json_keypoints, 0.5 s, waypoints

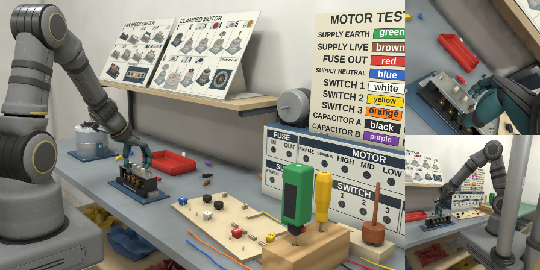R 420 191 75, -1 0 -100, 100 0 -1, 43, tips 13 11 105, 20 67 106, 5 67 105. Base. Camera -135 -810 442, 61 76 -23, 78 -63 0
{"arm": {"points": [421.3, 191.6, 194.6, 388.1, 191.3, 75.0, 451.4, 191.0, 74.2], "thumb": [12.6, 11.2, 104.6], "index": [19.9, 67.0, 105.5], "middle": [5.4, 67.2, 105.4]}, "base": [0.0, 0.0, 0.000]}

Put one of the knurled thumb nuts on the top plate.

{"arm": {"points": [437.9, 149.6, 250.5, 405.1, 144.5, 130.8, 468.1, 153.1, 130.1], "thumb": [12.9, 11.3, 104.6], "index": [19.9, 67.2, 105.5]}, "base": [0.0, 0.2, 0.000]}
